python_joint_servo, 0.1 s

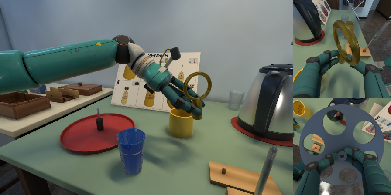R joints 105 73 -60 96 -80 100 -66, 519 -253 296, 7 4 -100, 42 -91 -1, 13, tips 0 -18 145, 12 14 146, -12 13 146. L joints 62 46 -36 94 -77 64 -142, 508 21 134, -4 -82 -57, -100 4 0, 15, tips 0 17 145, 12 -15 146, -12 -16 146. Torso joints 434. Base. Head 20 18. Camera 191 30 254, 89 32 -31, 34 -94 0
right.servo_j([1.824, 1.276, -1.047, 1.671, -1.388, 1.754, -1.154])
right.gripper.move(0.013)
right.move_thumb(0.000, -0.018, 0.145)
right.move_index(0.012, 0.014, 0.146)
right.move_middle(-0.012, 0.013, 0.146)
left.servo_j([1.091, 0.806, -0.628, 1.633, -1.344, 1.122, -2.481])
left.gripper.move(0.015)
left.move_thumb(0.000, 0.017, 0.145)
left.move_index(0.012, -0.015, 0.146)
left.move_middle(-0.012, -0.016, 0.146)
torso.move(0.434)
base.move(0.000, 0.000, 0.000)
head.move(0.347, 0.312)

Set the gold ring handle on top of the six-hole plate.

right.servo_j([1.827, 1.272, -1.048, 1.670, -1.388, 1.756, -1.151])
right.gripper.move(0.000)
right.move_thumb(0.000, 0.000, 0.137)
right.move_index(0.012, -0.001, 0.140)
right.move_middle(-0.012, -0.002, 0.139)
left.servo_j([1.088, 0.808, -0.626, 1.634, -1.341, 1.123, -2.484])
left.gripper.move(0.000)
left.move_thumb(0.000, 0.006, 0.140)
left.move_index(0.012, -0.007, 0.143)
left.move_middle(-0.012, -0.007, 0.143)
base.move(0.000, 0.009, 0.054)
head.move(0.347, 0.310)
